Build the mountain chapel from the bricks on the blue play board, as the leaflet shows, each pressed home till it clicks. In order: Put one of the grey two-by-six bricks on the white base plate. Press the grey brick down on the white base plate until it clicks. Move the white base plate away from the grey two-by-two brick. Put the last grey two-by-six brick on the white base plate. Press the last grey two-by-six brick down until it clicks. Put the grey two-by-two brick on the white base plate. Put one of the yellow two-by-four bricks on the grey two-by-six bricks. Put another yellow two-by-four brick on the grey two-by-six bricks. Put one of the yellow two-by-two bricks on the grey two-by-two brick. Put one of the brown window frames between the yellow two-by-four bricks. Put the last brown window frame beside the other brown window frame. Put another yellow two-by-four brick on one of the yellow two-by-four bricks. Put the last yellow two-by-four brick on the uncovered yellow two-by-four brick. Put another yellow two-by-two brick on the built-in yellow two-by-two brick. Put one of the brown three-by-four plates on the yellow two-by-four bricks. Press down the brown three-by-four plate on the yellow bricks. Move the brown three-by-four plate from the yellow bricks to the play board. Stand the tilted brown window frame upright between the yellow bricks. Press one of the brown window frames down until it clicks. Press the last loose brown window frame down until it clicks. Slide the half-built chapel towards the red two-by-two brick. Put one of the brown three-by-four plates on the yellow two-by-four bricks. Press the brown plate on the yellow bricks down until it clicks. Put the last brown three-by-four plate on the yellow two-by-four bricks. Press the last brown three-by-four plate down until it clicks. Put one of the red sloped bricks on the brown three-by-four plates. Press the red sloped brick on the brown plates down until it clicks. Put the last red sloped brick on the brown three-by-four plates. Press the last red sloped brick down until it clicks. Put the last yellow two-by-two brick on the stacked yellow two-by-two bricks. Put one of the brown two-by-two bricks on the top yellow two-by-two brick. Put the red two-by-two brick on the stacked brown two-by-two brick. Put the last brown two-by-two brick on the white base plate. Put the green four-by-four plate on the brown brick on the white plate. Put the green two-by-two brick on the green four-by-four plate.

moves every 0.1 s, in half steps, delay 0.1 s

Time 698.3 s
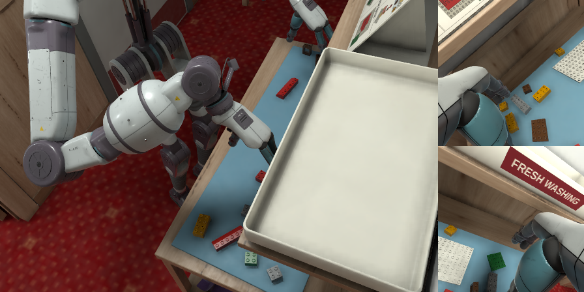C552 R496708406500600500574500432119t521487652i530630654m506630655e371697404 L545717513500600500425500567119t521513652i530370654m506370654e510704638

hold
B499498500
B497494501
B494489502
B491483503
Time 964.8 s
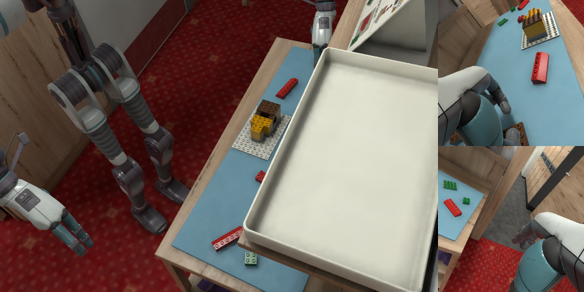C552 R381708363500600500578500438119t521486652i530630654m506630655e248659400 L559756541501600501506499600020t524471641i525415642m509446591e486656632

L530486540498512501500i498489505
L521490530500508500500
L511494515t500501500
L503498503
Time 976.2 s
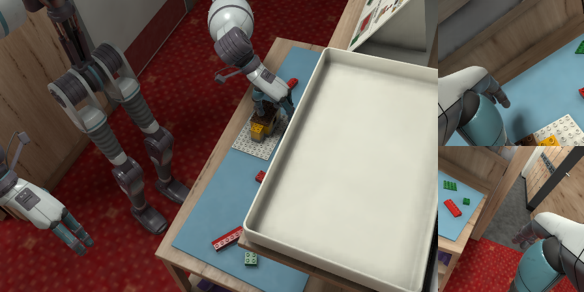C552 R381708363500600500578500438119t521486652i530630654m506630655e248659400 L515739465509599495412510547051t522491653i522394655m509446593e475706594

hold
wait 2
L498504501
hold
hold
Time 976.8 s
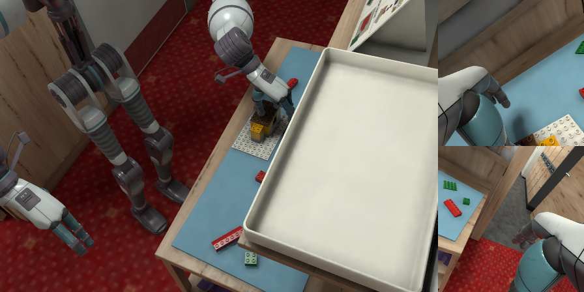C552 R381708363500600500578500438119t521486652i530630654m506630655e248659400 L515740465509599495412510547050t522491653i522394655m509446593e475706594

hold
L503496512503514501500t500504500i500496500
L508492523504528500500t500507500i500492500e528452547
L514494533503534501500t500510500i500490499
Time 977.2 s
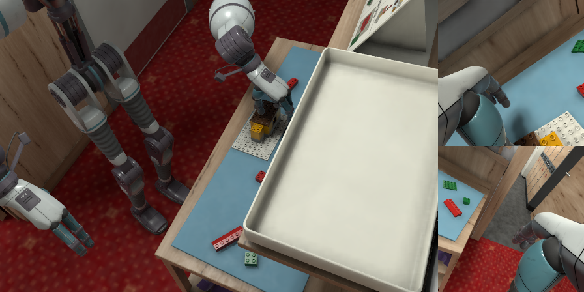C552 R381708363500600500578500438119t521486652i530630654m506630655e248659400 L515739466509600496416510553053t521492653i522391655m509446593e476705596

L516502537503536501500t500511500i500489499
L516506539503536501500t500510500i500491500
L515508539503536503500
L515510539503536503500
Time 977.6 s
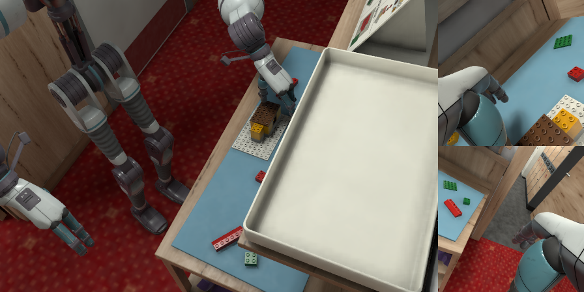C552 R381708363500600500578500438119t521486652i530630654m506630655e248659400 L518739475508600496435508576075t521506653i522377655m509446593e482688611

L515510539503538503500
L517512541502538504500
L517510541502536504500
L517512541503536503500
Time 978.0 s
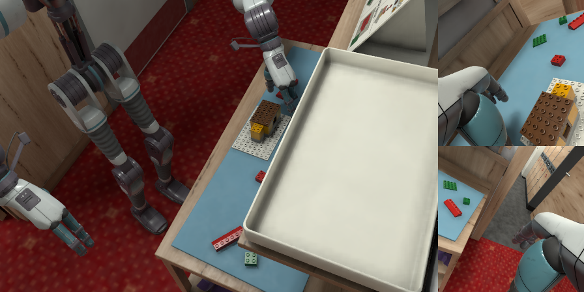C552 R381708363500600500578500438119t521486652i530630654m506630655e248659400 L522741483506600497458505591075t521507653i522377655m509446593e486674620

L517510541503536501500
L517510541501536502500
L517512541502536504500
L518512538502536504500
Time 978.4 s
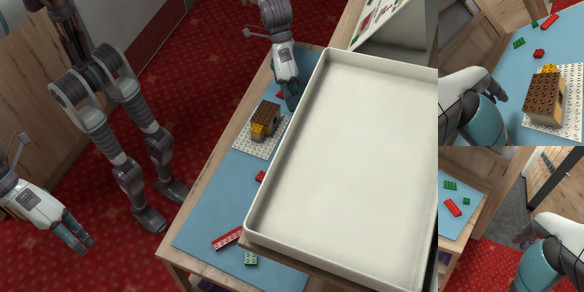C552 R381708363500600500578500438119t521486652i530630654m506630655e248659400 L525743490505600498481503598075t521507653i522377655m509446593e488666624

L517512541503536503500
L516512539503536503500
L516514539502536504500
L516514539502536504500
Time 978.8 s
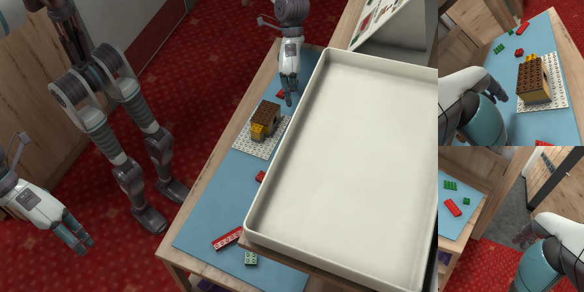C552 R381708363500600500578500438119t521486652i530630654m506630655e248659400 L528746499504600499508501600075t521507653i522377655m509446593e490660625

L516512539503536503500
L516512537503536503500
L517514536503536503500
L516514537503538503500
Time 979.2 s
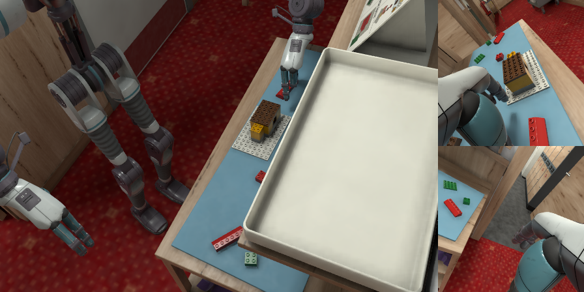C552 R381708363500600500578500438119t521486652i530630654m506630655e248659400 L532749508502600499537500593075t521507653i522377655m509446593e491662624

L515514535502538504500e509508481
L514516533502536504500
L514514529503534501500
L505512517503520501500
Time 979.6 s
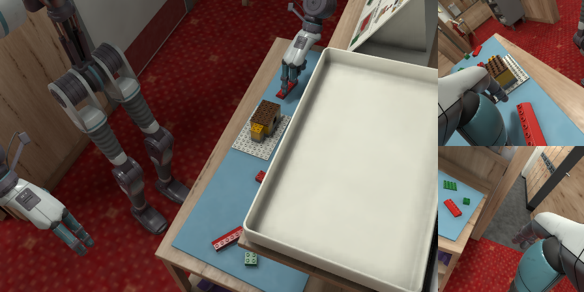C552 R381708363500600500578500438119t521486652i530630654m506630655e248659400 L534751515500600499558501581075t521507653i522377655m509446593e492663621

L502504506503506501500
hold
hold
hold
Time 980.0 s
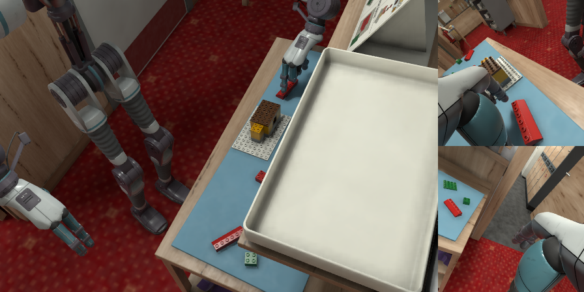C552 R381708363500600500578500438119t521486652i530630654m506630655e248659400 L535752516500600500563500578075t521507653i522377655m509446593e493665619

hold
hold
L503500501
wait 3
L485508495
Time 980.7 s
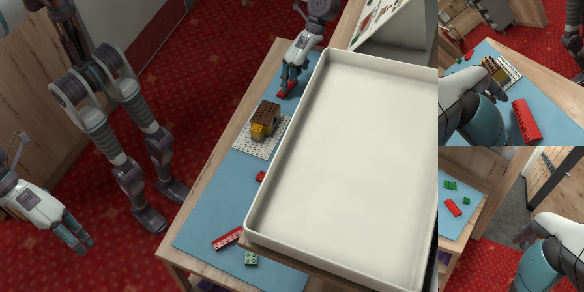C552 R381708363500600500578500438119t521486652i530630654m506630655e248659400 L535752516500600500563500578075t521507653i522377655m509446593e493665619

L471516493
L469526494
L474532496
L484534498
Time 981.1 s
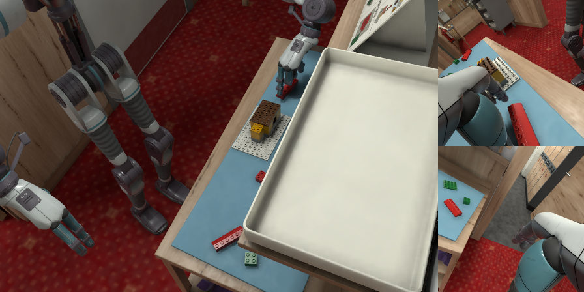C552 R381708363500600500578500438119t521486652i530630654m506630655e248659400 L530756515500600500563500578075t521507653i522377655m509446593e491666619

L495526498
L500516500
hold
hold
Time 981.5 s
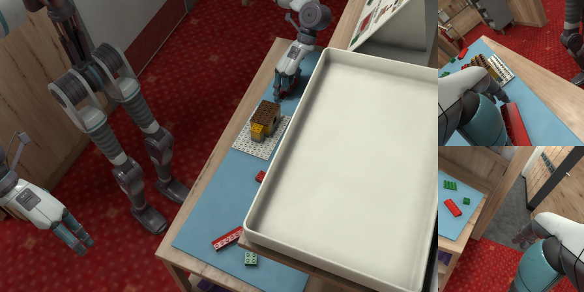C552 R382708363500600500578500438119t521486652i530630654m506630655e248659400 L529761515500600500563500578075t521507653i522377655m509446593e491668619

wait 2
Lt500498500i500501500
Lt500495500i500505500
Lt500495500
Lt500495500i500504500
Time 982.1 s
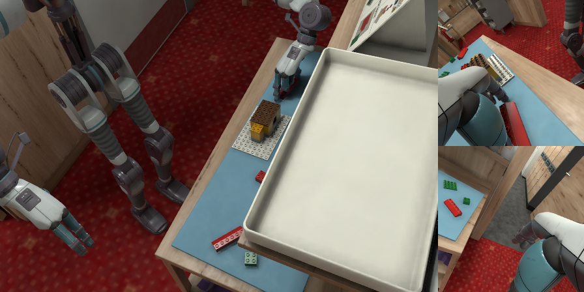C552 R381708363500600500578500438119t521486652i530630654m506630655e248659400 L529761515500600500563500578072t522505653i522380655m509446593e491668619

Lt500495500i500504500
Lt500495500
Lt500495500i500504500
Lt500494501i500505501
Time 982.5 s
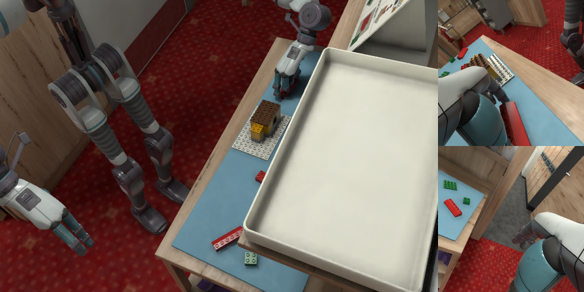C552 R381708363500600500578500438119t521486652i530630654m506630655e248659400 L529761515500600500563500578063t522498653i522385655m509446593e491668619

Lt500482501i500518501m500500497
Lt501469499i502532500m500501496
Lt502465498i503535499
Lt502465497i503535498m500500496
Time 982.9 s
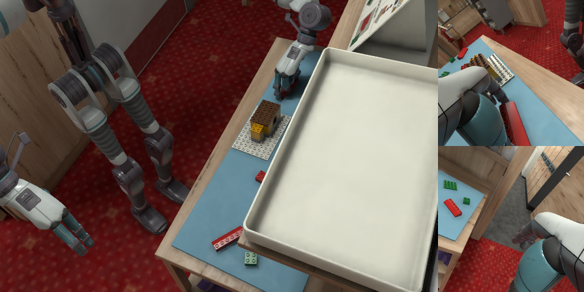C552 R381708363500600500578500438119t521486652i530630654m506630655e248659400 L529761515500600500563500578059t522496654i522387655m509447589e491668619

L500496500m500500496
L499480498m500500496
L498460496499498498500i503535498m500500496
L492440486499496498500
